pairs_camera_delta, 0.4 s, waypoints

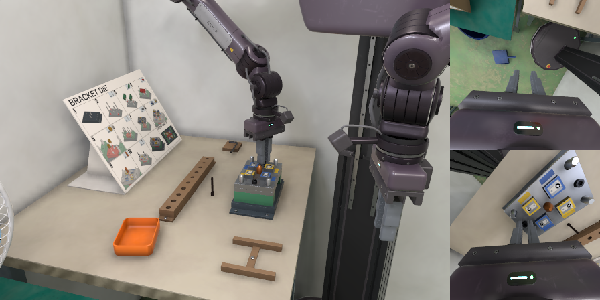R 108 24 1059, 1 92 39, -78 25 -57, 10. L 251 120 592, 1 92 39, 14 -39 91, 24. Camera 531, -1 -92 -39

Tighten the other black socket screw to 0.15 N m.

R: position x=+1 y=+0 z=+0 rotation rx=+0.8 ry=+46.4 rz=+19.4 grip=-10 | L: position x=+0 y=+0 z=+0 rotation rx=+0.1 ry=+0.0 rz=+0.1
